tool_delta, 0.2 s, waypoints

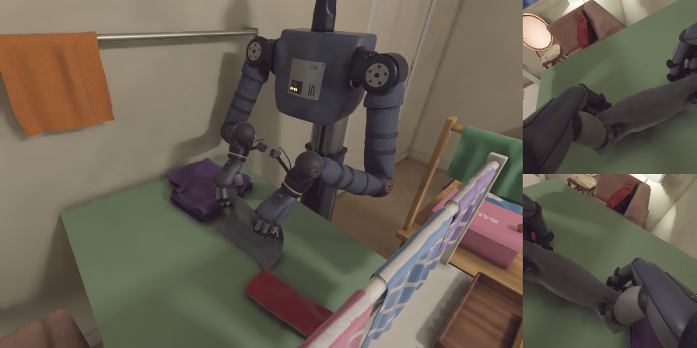R -70 537 692, 22 97 -13, -74 8 -67, 20, tips 16 29 125, 21 64 125, 4 64 125, -13 60 122, -27 60 109. L 24 536 588, -11 97 23, 74 -8 67, 10, tips 17 -37 123, 21 -63 125, 4 -63 125, -13 -59 122, -28 -60 109. Base. Camera 1441, 1 53 85, 100 -3 0

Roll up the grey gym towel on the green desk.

R495482517505500501485t500510498i500495499m500498499r500498500l500500500 L496518517496500499490t500489496i499508498m500504498r500500500l500500500 B500500500
